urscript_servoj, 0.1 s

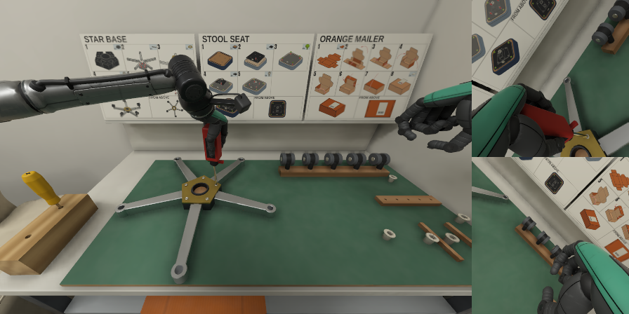R joints 118 87 -70 113 95 -86 16, 463 -359 285, 0 0 -100, 98 21 0, 11, tips 17 29 107, 18 65 107, 6 44 74, -10 40 66, -22 39 60. L joints 124 33 -97 95 78 -70 44, 600 60 202, 4 12 -99, -94 33 1, 35, tips 16 -21 124, 21 -72 125, 4 -71 125, -13 -70 120, -28 -69 109. Torso joints 170. Base. Head 0 20. Camera 192 0 432, 84 0 -54, 0 -100 0
servoj([2.0535, 1.5113, -1.2224, 1.9637, 1.6573, -1.5035, 0.2778]) # right
rq_move(227) # right
set_thumb([0.017, 0.029, 0.107]) # right
set_index([0.018, 0.065, 0.107]) # right
set_middle([0.006, 0.044, 0.074]) # right
set_ring([-0.010, 0.040, 0.066]) # right
set_little([-0.022, 0.039, 0.060]) # right
servoj([2.1659, 0.5844, -1.7003, 1.6574, 1.3652, -1.2223, 0.7613]) # left
rq_move(161) # left
set_thumb([0.016, -0.021, 0.124]) # left
set_index([0.021, -0.072, 0.125]) # left
set_middle([0.004, -0.071, 0.125]) # left
set_ring([-0.013, -0.070, 0.120]) # left
set_little([-0.028, -0.069, 0.109]) # left
set_torso([0.170])
set_base([0.000, 0.000, 0.0000])
set_head([0.0015, 0.3519])

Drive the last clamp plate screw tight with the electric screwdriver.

servoj([2.0538, 1.5076, -1.2225, 1.9603, 1.6564, -1.5045, 0.2779]) # right
rq_move(226) # right
set_thumb([0.017, 0.028, 0.107]) # right
set_little([-0.021, 0.040, 0.059]) # right
servoj([2.1584, 0.5848, -1.7067, 1.6572, 1.3632, -1.2191, 0.7601]) # left
rq_move(201) # left
set_thumb([0.017, -0.064, 0.106]) # left
set_index([0.020, -0.046, 0.117]) # left
set_middle([0.004, -0.059, 0.121]) # left
set_ring([-0.012, -0.063, 0.118]) # left
set_base([0.000, 0.000, -0.0001])
